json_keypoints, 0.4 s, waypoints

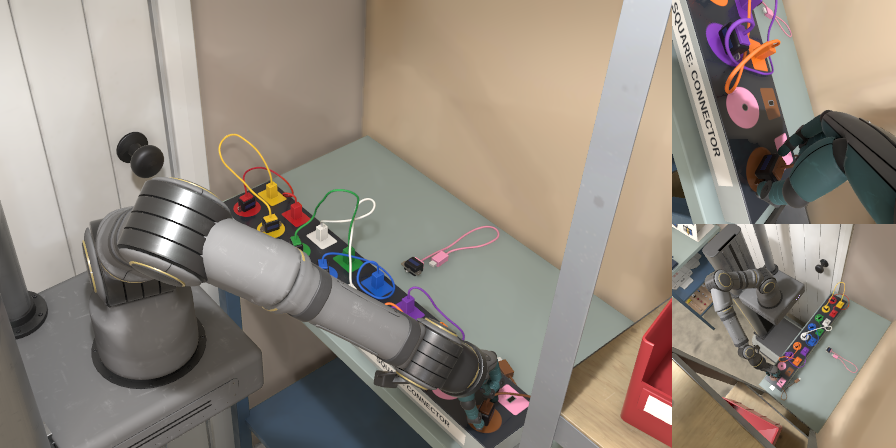R 355 -335 919, 13 -29 -95, 93 37 1, 22, tips 13 15 105, 13 62 106, 5 36 60. Base. Camera -251 -778 1838, 48 59 -65, 78 -62 1
{"arm": {"points": [339.1, -300.4, 1033.1, 335.1, -343.3, 919.1, 374.0, -327.7, 919.6], "thumb": [12.8, 14.7, 104.6], "index": [12.6, 62.3, 105.6], "middle": [5.5, 36.1, 60.1]}, "base": [0.0, 0.0, 0.000]}

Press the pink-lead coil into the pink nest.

{"arm": {"points": [377.8, -246.5, 1107.8, 362.2, -288.6, 994.7, 401.5, -281.2, 993.6], "thumb": [13.2, 16.5, 105.1], "index": [12.7, 62.7, 105.5], "middle": [5.5, 36.5, 62.0]}, "base": [-0.1, -0.2, 0.000]}
